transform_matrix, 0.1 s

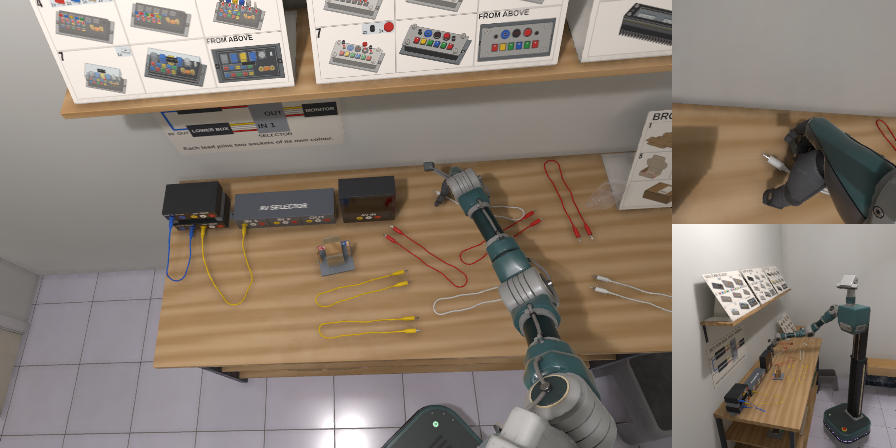R 589 -547 27, 17 23 -96, 35 -92 -16, 54, tips 15 0 124, 15 94 125, 7 44 74, -10 40 66, -21 39 59. Base. Camera 227 49 1276, 37 -21 -91, -66 -74 -10
matrix: 0.922 0.348 0.169 0.589 0.306 -0.923 0.232 -0.547 0.237 -0.163 -0.958 0.027; gripper: 0.054; thumb: 0.015 0.000 0.124; index: 0.015 0.094 0.125; middle: 0.007 0.044 0.074; ring: -0.010 0.040 0.066; little: -0.021 0.039 0.059
base: 0.000 0.000 0.000

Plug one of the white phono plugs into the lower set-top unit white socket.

matrix: 0.921 0.348 0.174 0.587 0.308 -0.925 0.221 -0.547 0.238 -0.150 -0.960 0.039
